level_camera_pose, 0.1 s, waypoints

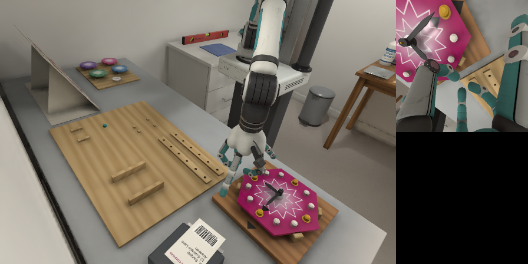R 162 488 484, 1 100 -1, -67 1 74, 24, tips 0 -21 132, 113 -37 129, 12 16 132, -12 16 132, -112 -36 130. Base. Camera 1378, 5 60 80, 100 -8 0
R540622371501600499433501574024t500500500i500500500m500500500r500500500l500500500 B500500500

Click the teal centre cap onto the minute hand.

R533621376500600500437500578025i499500501m500501500
